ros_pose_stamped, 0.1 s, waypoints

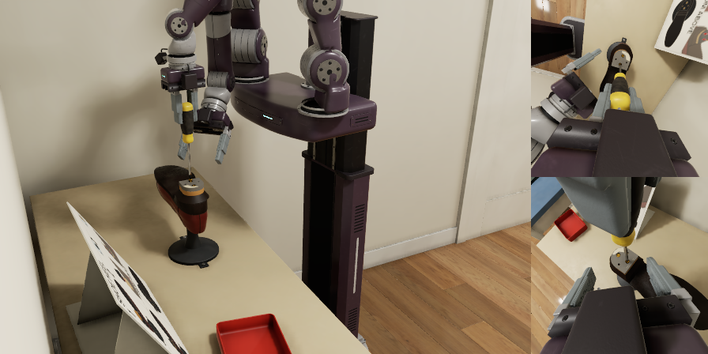R 342 46 278, 54 45 -71, 64 -77 0, 94. L 377 51 390, 0 0 -100, 100 1 0, 29. Base. Camera 897 1265 795, -48 -78 -40, -85 53 -1
right_pose: {position: {x: 0.3418, y: 0.0463, z: 0.2775}, orientation: {x: -0.870, y: -0.316, z: -0.356, w: 0.131}}
right_gripper: {position: 0.0938}
left_pose: {position: {x: 0.3773, y: 0.0508, z: 0.3896}, orientation: {x: -0.704, y: -0.710, z: -0.002, w: 0.001}}
left_gripper: {position: 0.0286}
base: {forward: 0.0000, left: 0.0000, turn_left: 0.000}

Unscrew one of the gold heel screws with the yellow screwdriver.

right_pose: {position: {x: 0.3424, y: 0.0462, z: 0.2778}, orientation: {x: -0.870, y: -0.316, z: -0.355, w: 0.131}}
left_pose: {position: {x: 0.3814, y: 0.0545, z: 0.3954}, orientation: {x: -0.856, y: -0.517, z: -0.005, w: 0.002}}
left_gripper: {position: 0.0000}
base: {forward: 0.0005, left: 0.0002, turn_left: 0.000}
